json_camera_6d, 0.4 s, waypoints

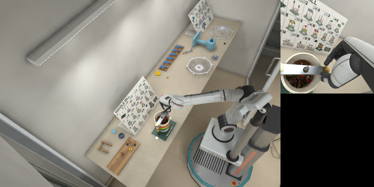R 200 127 1533, 16 58 80, -48 -66 58, 13, tips 22 42 175, 24 89 177, 9 64 89, -14 61 80, -31 60 72. Base. Camera 1527, -16 -58 -80
{"arm": {"position": [0.200, 0.127, 1.533], "rotation": [-0.861, 0.477, -0.173, -0.481, -0.658, 0.580], "gripper": 0.013, "thumb": [0.022, 0.042, 0.175], "index": [0.024, 0.089, 0.177], "middle": [0.009, 0.064, 0.089], "ring": [-0.014, 0.061, 0.080], "little": [-0.031, 0.060, 0.072]}, "base": [0.000, 0.000, 0.000]}

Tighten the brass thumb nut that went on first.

{"arm": {"position": [0.202, 0.130, 1.532], "rotation": [-0.496, 0.746, -0.445, -0.854, -0.326, 0.406], "gripper": 0.014, "thumb": [0.022, 0.042, 0.176], "index": [0.024, 0.090, 0.177], "middle": [0.009, 0.063, 0.092], "ring": [-0.014, 0.061, 0.082], "little": [-0.032, 0.060, 0.073]}, "base": [0.000, 0.000, 0.000]}
